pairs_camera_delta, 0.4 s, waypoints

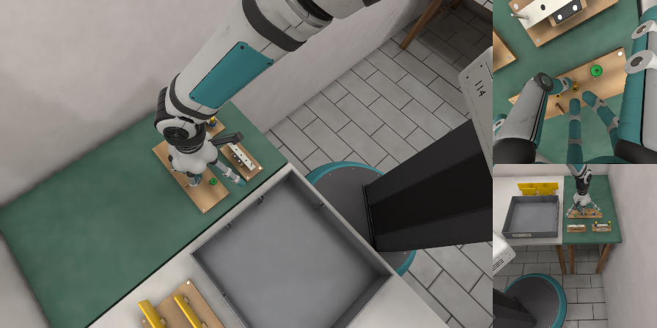R -118 10 673, -3 37 93, -63 71 -30, 23, tips 0 -20 147, 108 -35 133, 12 16 147, -12 16 146, -113 -37 129. Camera 1458, 4 -37 -93

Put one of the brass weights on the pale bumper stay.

position x=+0 y=+6 z=+13 rotation rx=+0.0 ry=-0.2 rz=+0.0 thumb thumb_x=+0 thumb_y=+1 thumb_z=+0 index index_x=+4 index_y=-1 index_z=-4 middle middle_x=+0 middle_y=+0 middle_z=+0 ring ring_x=+0 ring_y=+0 ring_z=+0 little little_x=+0 little_y=+0 little_z=+0
